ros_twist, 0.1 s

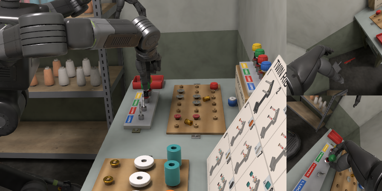R 470 -203 82, 1 3 -100, 17 99 3, 25, tips 14 27 124, 24 67 126, 6 67 126, -11 43 56, -22 41 51. L 468 252 196, 0 0 -100, -100 0 0, 96, tips 15 12 123, 21 -106 124, 4 -106 125, -13 -107 122, -28 -104 102. Base. Camera 363 -1309 508, 8 92 -39, 99 -12 -7

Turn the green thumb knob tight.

right_twist: {linear: {x: 0.006, y: 0.001, z: -0.003}, angular: {x: 0.01, y: -0.01, z: 2.00}}
right_gripper: {position: 0.031}
right_thumb: {thumb_x: -0.001, thumb_y: -0.024, thumb_z: 0.000}
right_index: {index_x: 0.000, index_y: 0.020, index_z: 0.001}
right_middle: {middle_x: 0.000, middle_y: 0.018, middle_z: 0.001}
right_ring: {ring_x: 0.002, ring_y: -0.002, ring_z: 0.033}
right_little: {little_x: -0.006, little_y: 0.004, little_z: 0.012}
left_twist: {linear: {x: 0.000, y: 0.000, z: 0.000}, angular: {x: 0.00, y: 0.00, z: 0.00}}
left_gripper: {position: 0.096}
left_thumb: {thumb_x: 0.000, thumb_y: 0.000, thumb_z: 0.000}
left_index: {index_x: 0.000, index_y: 0.000, index_z: 0.000}
left_middle: {middle_x: 0.000, middle_y: 0.000, middle_z: 0.000}
left_ring: {ring_x: 0.000, ring_y: 0.000, ring_z: 0.000}
left_little: {little_x: 0.000, little_y: 0.000, little_z: 0.000}
cmd_vel: {linear: {x: 0.000, y: 0.000}, angular: {z: 0.00}}
